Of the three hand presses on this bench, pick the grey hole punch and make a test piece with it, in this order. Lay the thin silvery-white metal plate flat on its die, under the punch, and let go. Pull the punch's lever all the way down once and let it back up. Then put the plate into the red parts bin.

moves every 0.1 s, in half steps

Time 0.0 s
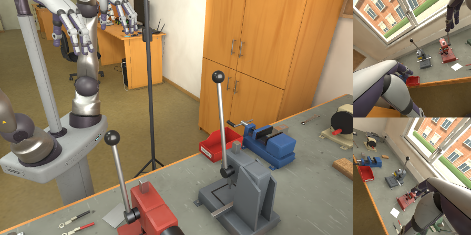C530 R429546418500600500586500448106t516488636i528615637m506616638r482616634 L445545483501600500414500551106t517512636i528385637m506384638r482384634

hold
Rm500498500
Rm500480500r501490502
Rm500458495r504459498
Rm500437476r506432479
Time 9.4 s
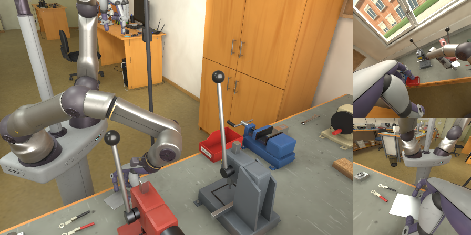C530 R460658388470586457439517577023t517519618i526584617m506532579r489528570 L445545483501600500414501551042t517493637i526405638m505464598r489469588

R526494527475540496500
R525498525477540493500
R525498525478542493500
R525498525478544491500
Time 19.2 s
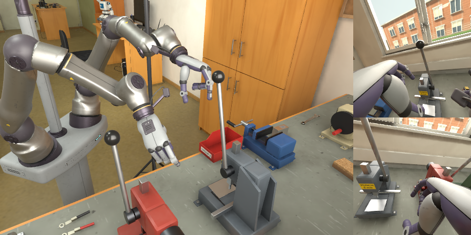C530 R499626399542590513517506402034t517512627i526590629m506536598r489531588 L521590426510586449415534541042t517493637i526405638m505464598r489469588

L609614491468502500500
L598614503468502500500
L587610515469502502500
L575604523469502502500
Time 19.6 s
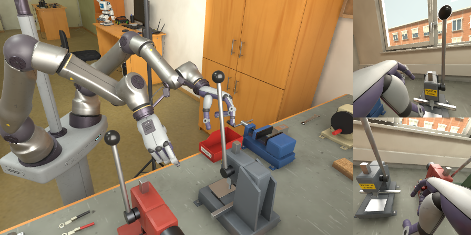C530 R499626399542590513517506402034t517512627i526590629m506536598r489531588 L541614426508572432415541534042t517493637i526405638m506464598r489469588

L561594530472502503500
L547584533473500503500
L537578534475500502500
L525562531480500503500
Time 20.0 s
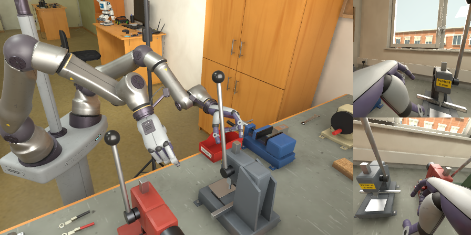C530 R499626399542590513517507402034t517512627i526590629m506536598r489531588 L550631432506559419415545527042t517493637i526405638m506464598r489469588

L519552530484500501500
L512538521488500502500
L510526516492498501500
L504512507
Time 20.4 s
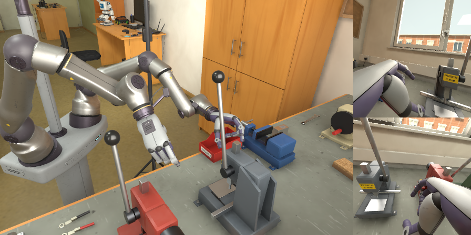C530 R499626399542590513517507402034t517512627i526590629m505536598r489531588 L553638436506552415415547522042t517493637i526405638m505464598r489469588

L501504502498500501500
hold
hold
hold
L504506486
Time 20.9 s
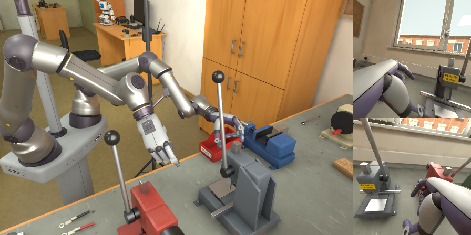C530 R499626399542590513517507402034t517512627i526590629m506536598r489531588 L553638436506551414414547522042t517493637i526405638m506464598r489469588

L508510468
L512518449
L515518440
L515520440500500500500
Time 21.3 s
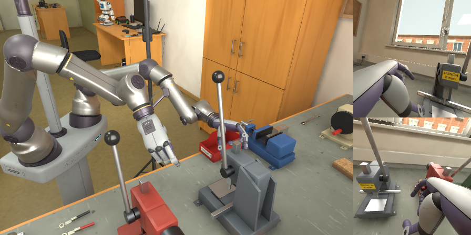C530 R499626399542590513517506402034t517512627i526590629m506536598r489531588 L555641427505552415414546523042t517493637i526405638m506464598r489469588

L514516449
L510512461
L507508472
L504504486
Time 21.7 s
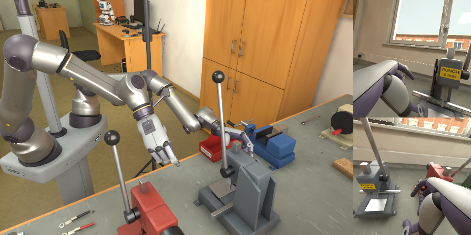C530 R499626399542590513517506402034t517512627i526590629m506536598r489531588 L557644418505552415414546523042t517493637i526405638m505464598r489469588

hold
L500500500
hold
hold
L504504499501494497500
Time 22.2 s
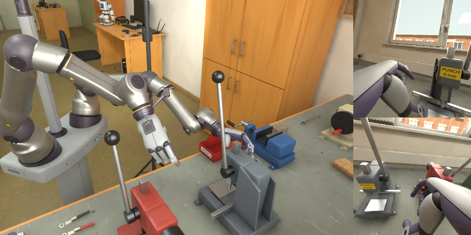C530 R499626399542590513517507402034t517512627i526590629m506536598r489531588 L557644417505552414414546523042t517493637i526405638m505464598r489469588

L506510498501488496500
L504514494502484493500
L507516496501482491500
L507514496501482491500
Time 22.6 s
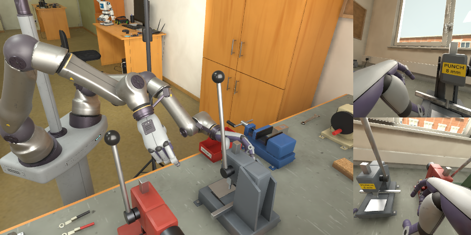C530 R499626399542590513517507402034t517512627i526590629m506536598r489531588 L559647417517551416415551514042t517493637i526405638m505464598r489469588

L505516496502482493500
L503518497503488497500
L501522497502494499500
L501520497
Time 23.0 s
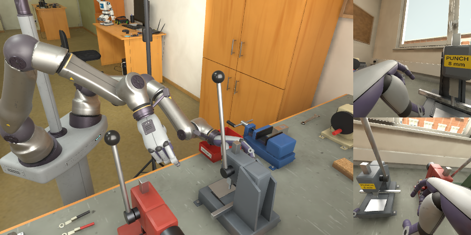C530 R499626399542590513517507402034t517512627i526590629m505536598r489531588 L560651416526552418416553507042t517493637i526405638m506464598r489469588

L501518497
L502512499
hold
Lt498501500
Lt497501500
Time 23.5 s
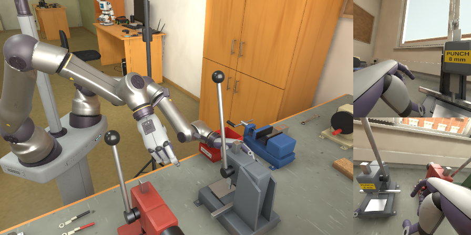C530 R499626399542590513517507402034t517512627i526590629m506536598r489531588 L561653416526551418415553506041t519492637i526405638m506464598r489469588

L498502501
L491494510t496502499
L480486515
L465486508
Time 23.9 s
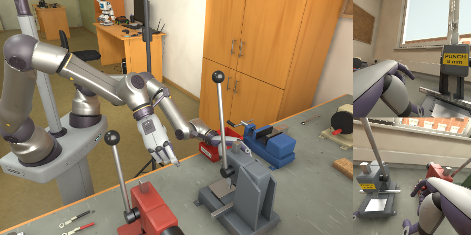C530 R499626399542590513517507402034t517512627i526590629m505536598r489531588 L558651418526551418416553506043t515493636i526405638m505464598r489469588

L452494495t501500500
L449502481
L452502472
L468502469
